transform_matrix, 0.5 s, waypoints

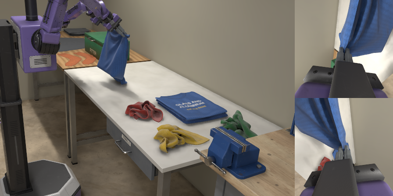R 535 -112 1170, 72 0 -69, 69 -1 72, 7. L 534 104 1171, 73 0 -69, -69 0 -73, 7. Base. Camera -284 -1876 1546, 46 81 -37, 88 -48 5
right matrix: 0.005 0.695 0.719 0.535 1.000 -0.006 -0.001 -0.112 0.003 0.719 -0.695 1.170; gripper: 0.007
left matrix: 0.002 -0.688 0.726 0.534 -1.000 -0.003 0.000 0.104 0.002 -0.726 -0.688 1.171; gripper: 0.007
base: 0.000 0.000 0.000

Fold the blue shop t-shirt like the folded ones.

right matrix: 0.006 0.697 0.717 0.538 1.000 -0.007 -0.002 -0.111 0.004 0.717 -0.697 1.168; gripper: 0.005
left matrix: 0.000 -0.690 0.724 0.536 -1.000 -0.001 -0.001 0.105 0.002 -0.724 -0.690 1.169; gripper: 0.005
base: 0.001 0.000 0.000
